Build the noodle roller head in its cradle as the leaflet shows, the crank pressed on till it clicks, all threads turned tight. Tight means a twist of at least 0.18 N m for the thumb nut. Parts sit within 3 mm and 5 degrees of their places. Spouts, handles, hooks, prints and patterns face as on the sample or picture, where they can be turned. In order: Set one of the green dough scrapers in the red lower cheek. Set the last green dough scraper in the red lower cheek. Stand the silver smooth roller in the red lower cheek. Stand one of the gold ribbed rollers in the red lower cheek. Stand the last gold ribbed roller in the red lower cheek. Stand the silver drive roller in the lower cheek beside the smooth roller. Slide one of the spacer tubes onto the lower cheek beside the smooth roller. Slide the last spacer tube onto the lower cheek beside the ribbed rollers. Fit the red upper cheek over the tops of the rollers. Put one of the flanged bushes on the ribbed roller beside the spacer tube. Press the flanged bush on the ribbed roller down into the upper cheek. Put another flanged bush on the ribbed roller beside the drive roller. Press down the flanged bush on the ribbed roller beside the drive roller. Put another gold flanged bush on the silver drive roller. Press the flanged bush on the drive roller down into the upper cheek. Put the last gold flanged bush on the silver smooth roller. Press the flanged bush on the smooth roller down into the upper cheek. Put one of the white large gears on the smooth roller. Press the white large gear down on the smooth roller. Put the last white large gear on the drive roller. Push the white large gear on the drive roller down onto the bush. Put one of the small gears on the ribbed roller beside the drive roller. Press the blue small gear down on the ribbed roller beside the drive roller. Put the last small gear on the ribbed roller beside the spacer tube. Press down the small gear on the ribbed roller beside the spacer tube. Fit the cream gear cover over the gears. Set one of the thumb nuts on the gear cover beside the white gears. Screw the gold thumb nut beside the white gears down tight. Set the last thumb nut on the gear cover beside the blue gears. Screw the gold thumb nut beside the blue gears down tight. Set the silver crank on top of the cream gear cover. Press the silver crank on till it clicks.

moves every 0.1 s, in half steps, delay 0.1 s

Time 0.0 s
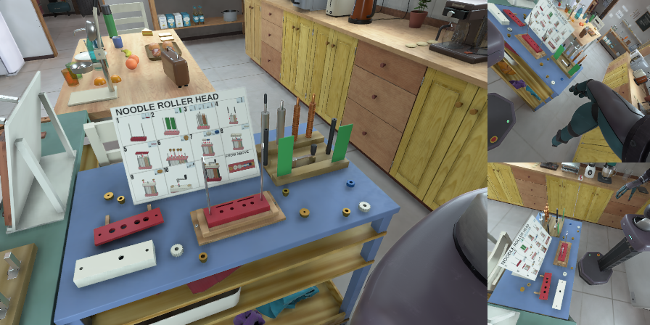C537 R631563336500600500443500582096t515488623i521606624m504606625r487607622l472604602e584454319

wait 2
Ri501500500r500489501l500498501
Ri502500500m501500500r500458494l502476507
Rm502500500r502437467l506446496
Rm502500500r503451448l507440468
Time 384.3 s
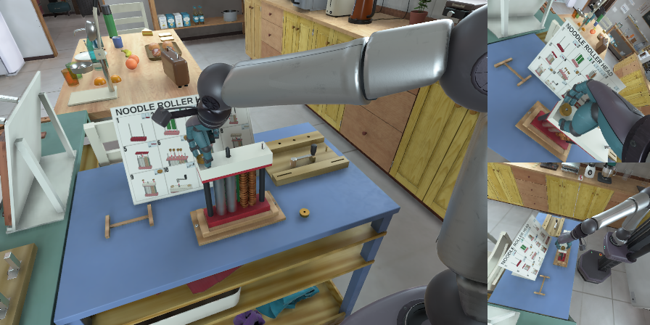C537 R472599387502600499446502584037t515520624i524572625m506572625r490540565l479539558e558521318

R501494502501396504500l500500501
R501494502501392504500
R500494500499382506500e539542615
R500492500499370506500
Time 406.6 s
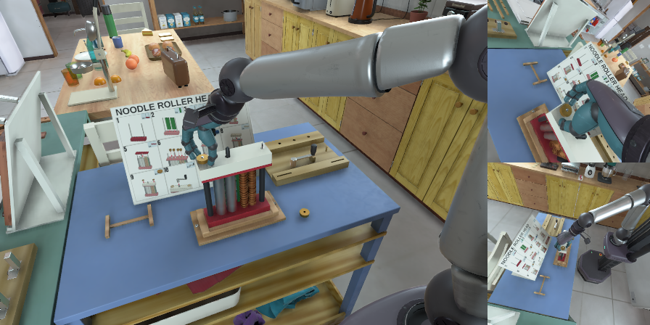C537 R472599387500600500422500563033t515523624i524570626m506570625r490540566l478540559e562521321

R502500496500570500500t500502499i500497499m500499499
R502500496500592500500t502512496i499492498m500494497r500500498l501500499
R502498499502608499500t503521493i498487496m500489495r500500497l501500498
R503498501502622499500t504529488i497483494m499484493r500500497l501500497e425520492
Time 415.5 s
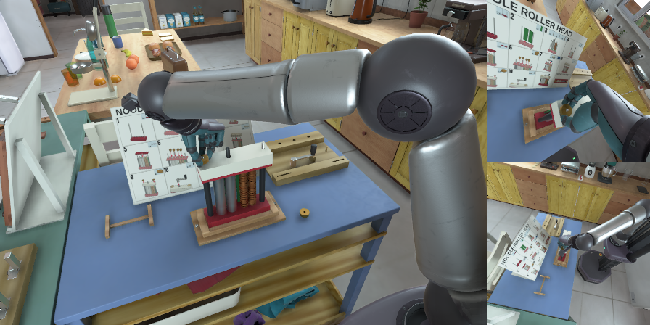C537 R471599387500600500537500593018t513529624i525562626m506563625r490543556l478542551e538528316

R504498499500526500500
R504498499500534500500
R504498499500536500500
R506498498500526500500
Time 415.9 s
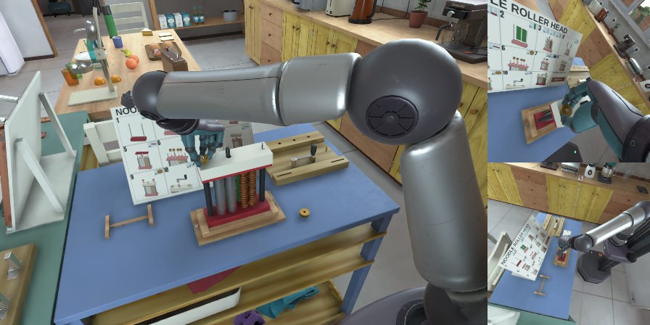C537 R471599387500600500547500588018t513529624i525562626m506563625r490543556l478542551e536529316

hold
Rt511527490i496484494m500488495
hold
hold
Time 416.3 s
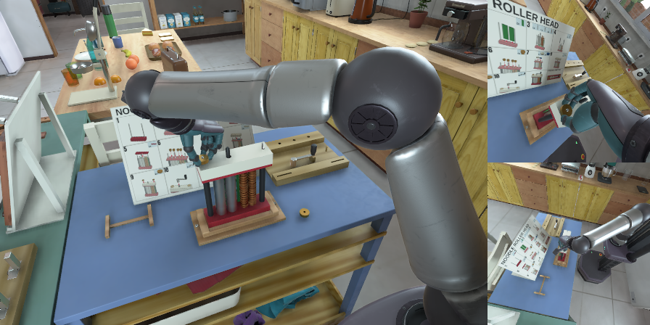C537 R471599387500600500556500583018t513529624i525562626m506563625r490543556l478542551e533531317

Rt506514496i497492497m500494498
R504494499t500501500i500500501m499500500
R504478499t500498500i500502500m500502500
R504458499t501497500i500504500m500504500
R502426499t501492500i500511499m500510500r500499502l500499501
R503400501t501492500i499511499m500508500r500497503l501497503
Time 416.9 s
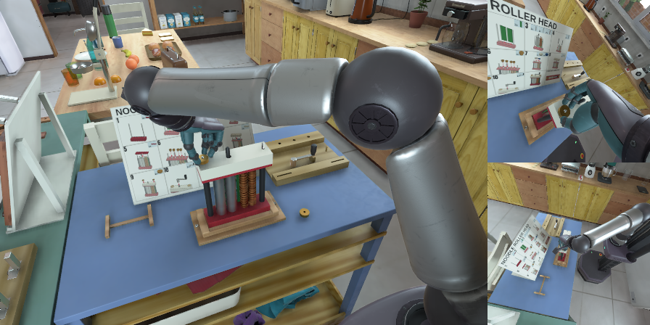C537 R472596388500600500556500583024t513526624i525564626m506566625r490543556l478542551e533531317

R512380511500492500500t501495500i499507500r500499505l500499504
R524378525500484500500r500499503l500499503
R538408544500472500500t501500500m501501500r500501505l501499505
R548448559500462500500i500499500
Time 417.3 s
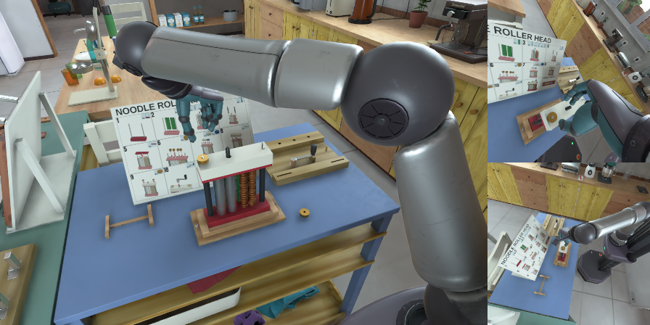C537 R473579389500600500554500584040t514519624i524575626m506574625r490541560l478540555e536529317

R557490568500456500500l501500504
R559516572500452500500r500500502
R561532568500452500500r500499501l500500501
R562538565501452502500r500499501
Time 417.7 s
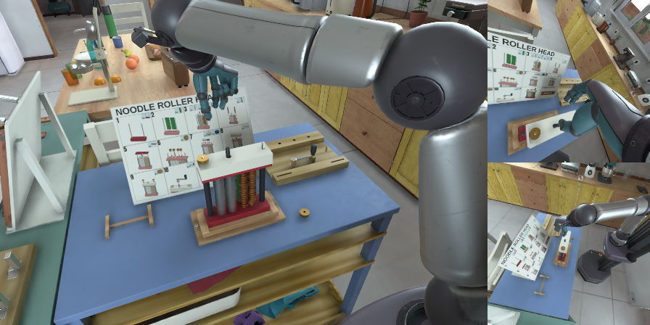C537 R481574400501600500533500595040t515519624i524574626m507574625r490542564l479539559e544526318

R562540558501452502500r500499501
R563540552501452502500
R562540543501454502500
R563540538501454502500
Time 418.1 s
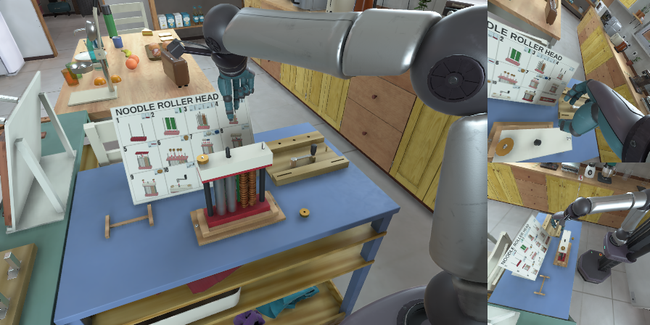C537 R490581411501600500505500600040t515519624i524574626m507574625r490540566l479539560e553523319

R563540531501454502500
R565540522501452502500
R565542512501452502500
R566540502500452500500
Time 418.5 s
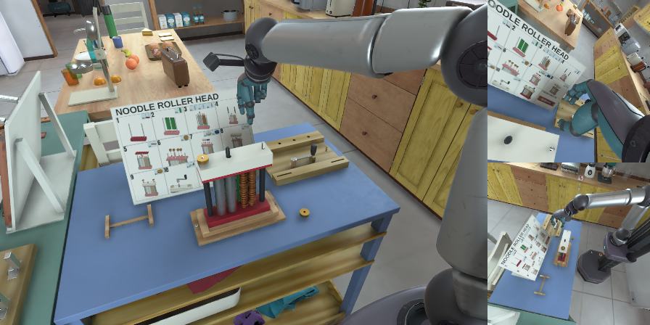C537 R500588417500600500478500598040t515519624i524574626m507574625r490540566l479539560e561521320

R567540492500452500500
R567540482500452500500
R570540471501452502500
R569540460501452502500
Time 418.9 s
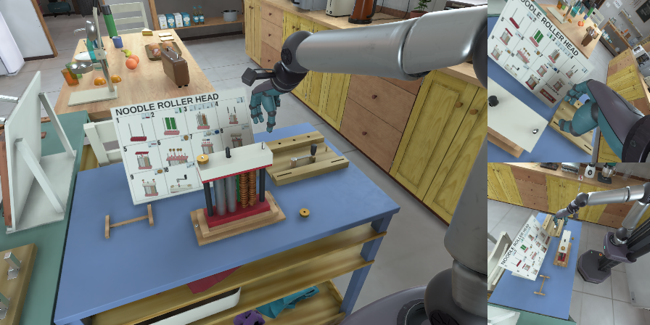C537 R511595416500600499452501588040t515519624i524574626m507574625r490540566l479539560e568520319

R570540450501452502500
R570542440500452500500
R571544437500452500500
R570550435500452500500
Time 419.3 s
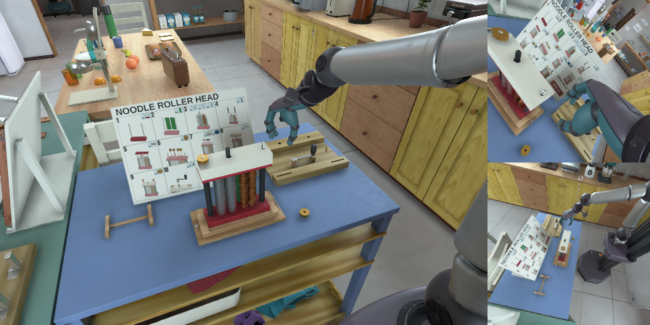C537 R522602409500600500430500572040t515519624i524574626m507574625r490540566l479539560e575518315

R568566436500454500500
R563586440500456500500
R552608452500464500500
R539624465500472500500
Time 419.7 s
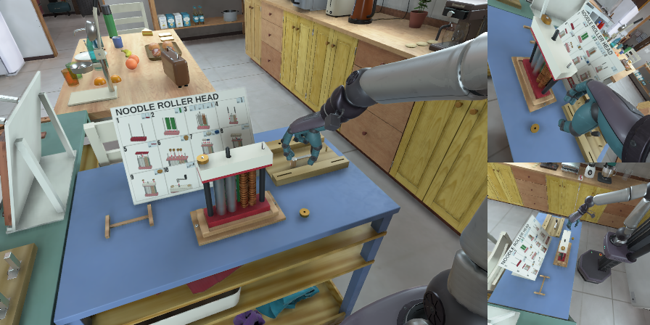C537 R534613399500600500414500551040t515519624i524574626m507574625r490540566l479539560e578518313

R523632477
R513630487
R507616493
R502598496
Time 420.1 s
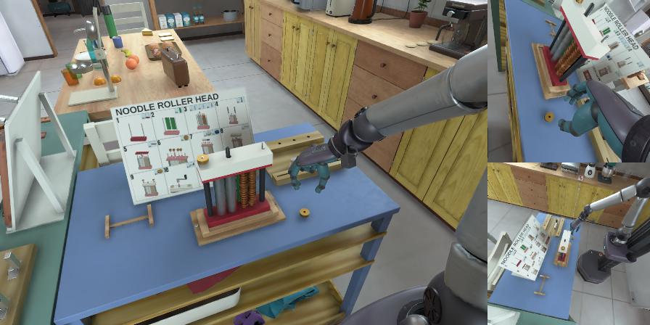C537 R539634395500600499409500541040t515519624i524574626m507574625r490540566l479539560e581521325

R502572499
R501550497
R502528496
hold
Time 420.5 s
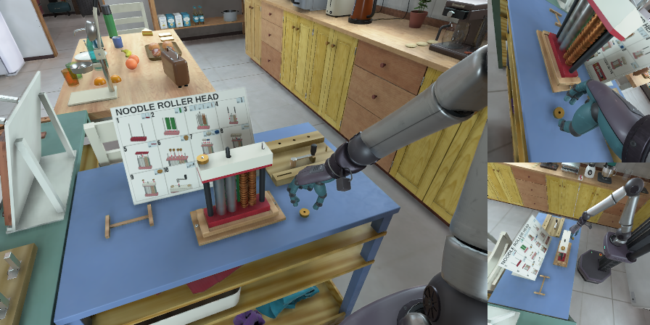C537 R539648394500600499409500540040t515519624i524574626m507574625r490540566l479539560e585526337

hold
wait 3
R500500500
hold
R500500500
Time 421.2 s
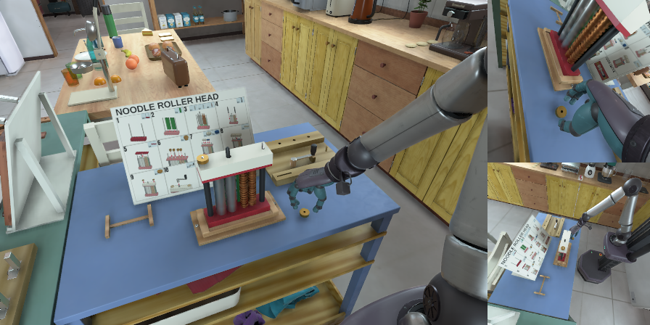C537 R539650394500600499408500540040t515519624i524574626m507574625r490540566l479539560e586527339

hold
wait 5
R501512497t500505500i499494500m500495500
R502524496
R502532496t500505500i500494500m500495500
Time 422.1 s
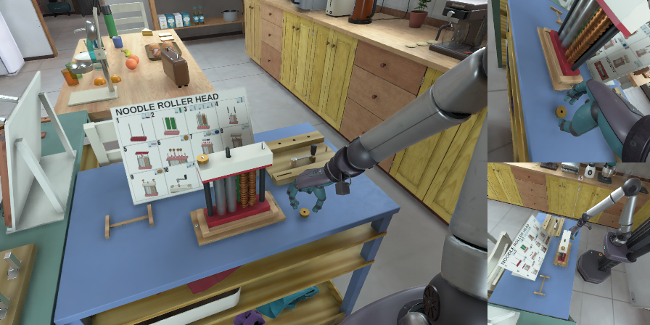C537 R539650394500600500408500540037t515521624i524573626m507573625r490540566l479539560e586527339

R503530498t500504500i500494500m500495500
R501520497t500504500i500494500m500495500
Rt500504500i500494500m500495500
Rt500502500i500493500m500495500
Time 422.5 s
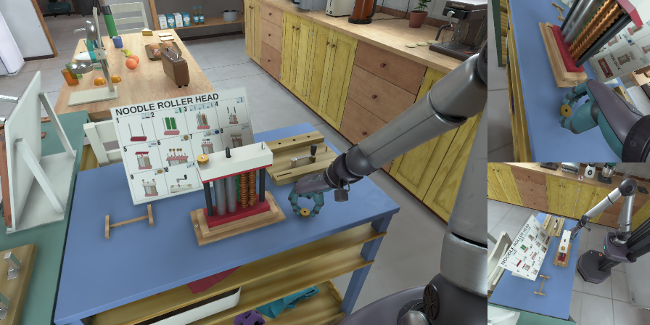C537 R539655394500600499408500540024t515526624i524564626m507566625r490540566l479539560e588530344

Rt500503499i500498499m500499499
Rt501509497i499497498m500498498r500500498l500500498
Rt501515496i499496498m499496498r500500497l501500497
Ri499494498r500500497
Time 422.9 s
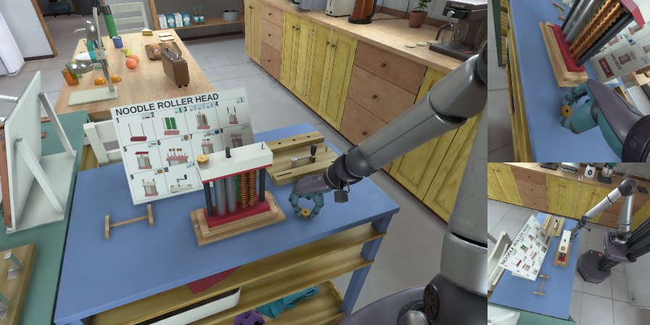C537 R539656394500600499408501540022t515527624i524562626m507565625r490540565l479539559e589530344

Rt501512497m500494498r500500497l501501497
Ri499493498m500494498r500500497
Rr500500497l500500498
R502488499500498500500r500500497l500500498
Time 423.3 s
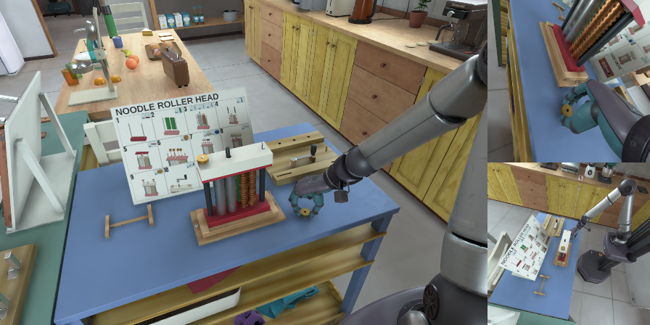C537 R539656394500600499408500540020t515528624i524562625m506565625r490540561l479540555e589530344

R502472499500494500500
R500442500501486502500r500501497l500501498
R499408498501476502500
R499380498500466500500
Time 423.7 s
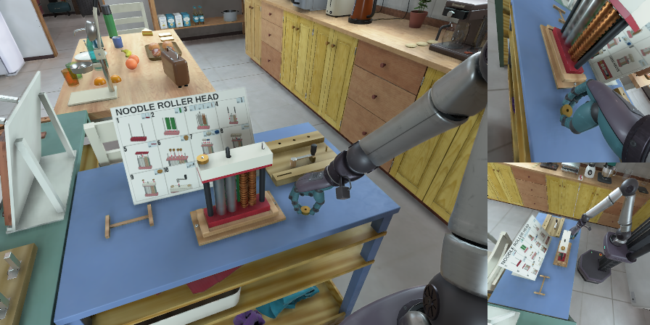C537 R539652394500600500407500538020t515528624i524562625m506565625r491541558l479540553e587528341

R501364497499462498500r499501499l500501499
R501358497499458498500
R494354499499456498500
R482356502500454500500r500502499
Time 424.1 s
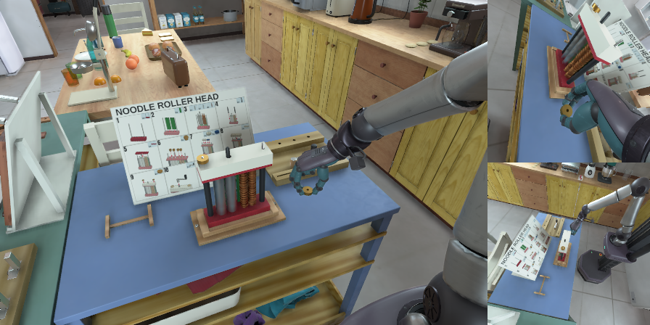C537 R539631394500600500402500518020t515528624i524562625m506565625r490542556l478541551e583522328

R466360506500454500500
R442370509500454500500
R421384514499454498500
R404400517497454499500
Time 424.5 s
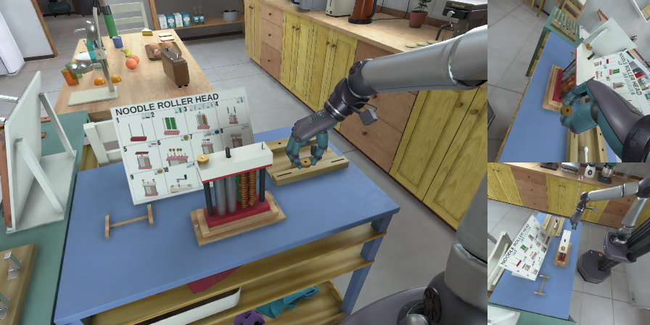C537 R533608395500600501400500492020t515528624i524562625m506565625r490543556l478541551e581520323

R393416520498456501500
R398436519498458501500
R414460515500464500500
R440486511500470500500
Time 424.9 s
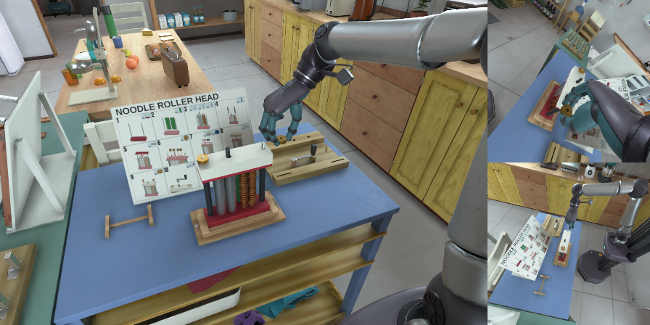C537 R517593398501600500406501466020t515528624i524562625m506565625r490543556l478541551e578524333

R466506506500478500500
R484514501501486502500
hold
hold
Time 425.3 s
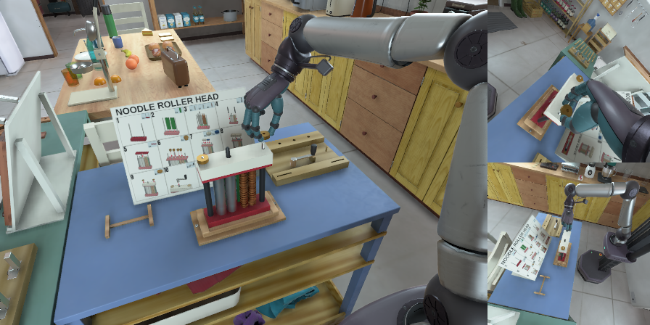C537 R508592400501600500412501453020t515528624i524562625m506565625r490543556l478541551e574528341

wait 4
R503498498
hold
hold
R503498498
hold
hold
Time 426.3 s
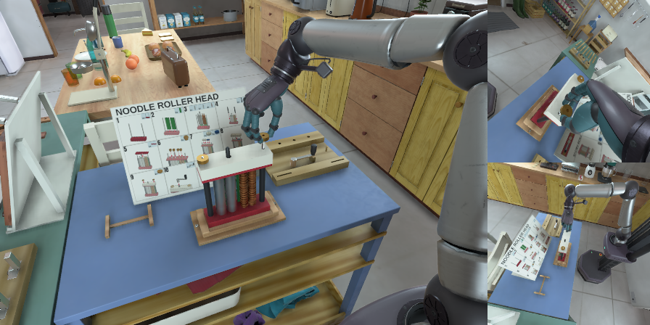C537 R508593400501600500412501452020t515528624i524562625m506565625r490543556l478541551e574528341

R502500499
R502504499
R502508499
R502510499
R502510499
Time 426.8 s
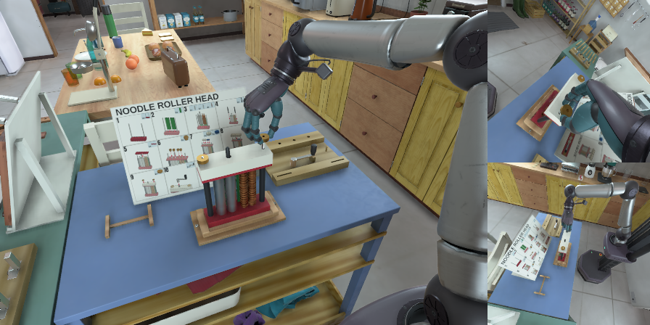C537 R508594400501600500412501452020t515528624i524562625m506565625r490543556l478541551e574528341

R502510499
R502510499
R503510498
R503512498
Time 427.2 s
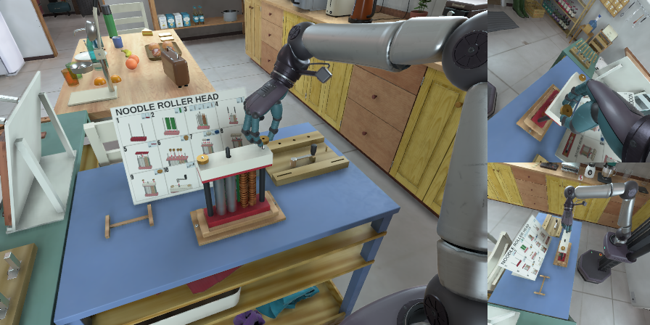C537 R508595400501600500412501452020t515528624i524562625m506564625r490543556l478541551e574528342

R502498499
R502496499
hold
hold
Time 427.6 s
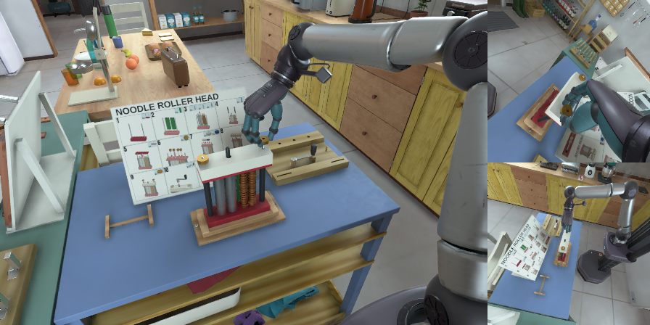C537 R508595400501600500412501452020t515528624i524562625m506565625r490543556l478541551e574528342

hold
hold
R502500499
R502506499
R502510499
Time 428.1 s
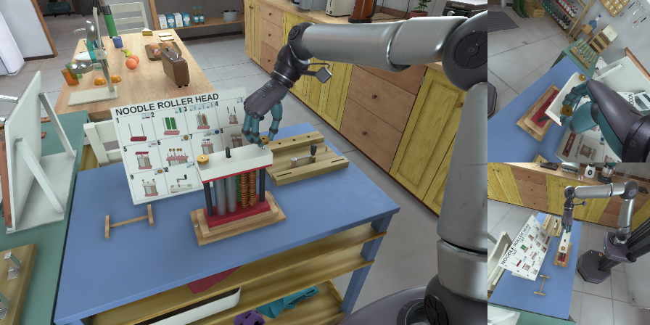C537 R508595400501600500412501452020t515528624i524562625m506565625r490543556l478541551e574528341

R502514499
R503514498
R503512498
R503508498
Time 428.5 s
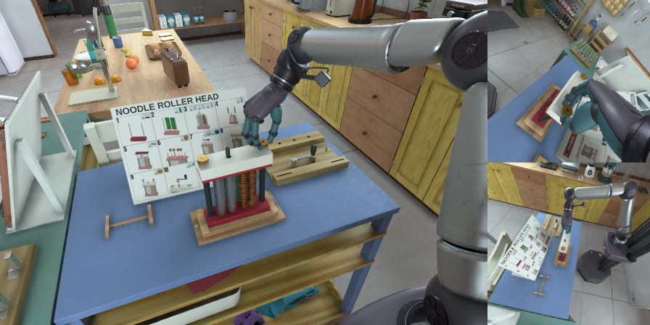C537 R508598400501600500412501452020t515529624i524562625m506565625r490543556l478541551e574528342

hold
hold
R503498498
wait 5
R504498499499506498500t502513497i498492497m500492497
R504500499499520498500t502517495i498490496m500490496
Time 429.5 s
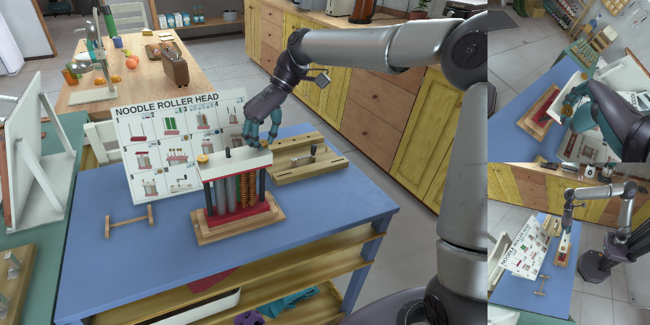C537 R508598400501600500412501452020t515529624i524562625m506565625r490543556l478541551e575528342

R504500499500556500500
R504500499500594500500t502518495i498490497
R504498499502622499500
R506500501502634499500
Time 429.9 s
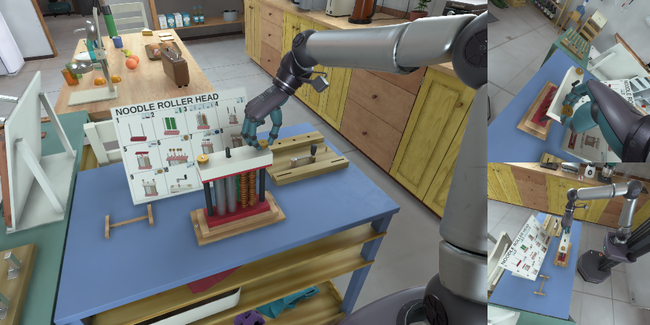C537 R508598400501600499403501475019t515529624i524561625m506565625r490543556l478541551e575525336

R506500501503628501500
R506500501503618501500
R507500500503608501500
R507500500503600501500
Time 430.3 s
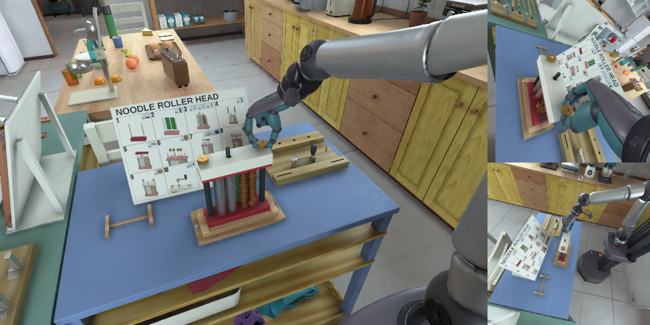C537 R508598400502600499411502545019t515530624i524562625m507565625r490543556l478541551e574519317

R507500500503596501500e478494452
R507500500503592501500
R507502500502594499500e465500475
R507500500502596499500
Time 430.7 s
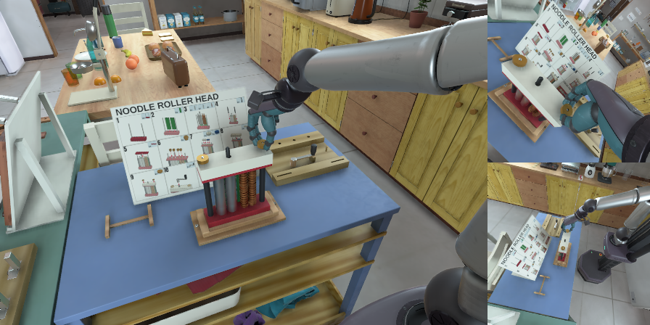C537 R508598400501600499447502585019t516530624i524563626m507565625r490543556l478541551e571518309

R507500500502600499500e450506497
R508500502503614498500
R508500502502626496500t499516495i498488496
R508500502502636496500
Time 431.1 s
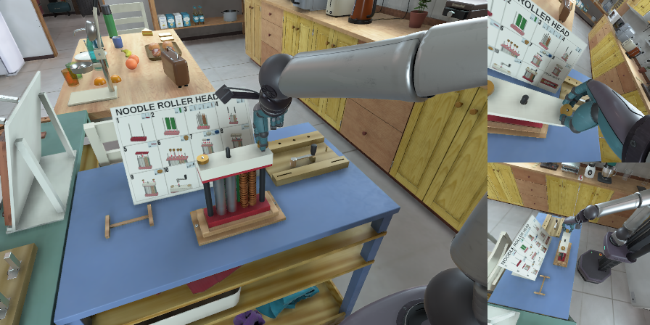C537 R508598400500600498501502600019t517530624i524563626m507565625r490543556l478541551e564518308

R509500499502640496500
R509500499502642496500
R508500497502642496500
R508500497501642497500
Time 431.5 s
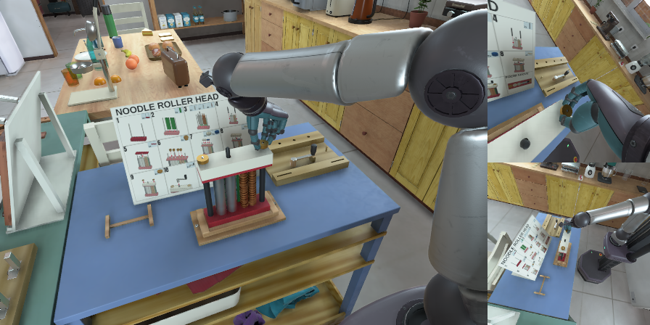C537 R508598401500600499571501570019t516528624i523561625m507563625r490543556l478541551e547524314

R505502497501628497500t499519494i498491497m500493497
R505500497499586498500
R505500497499544498500
R504500495
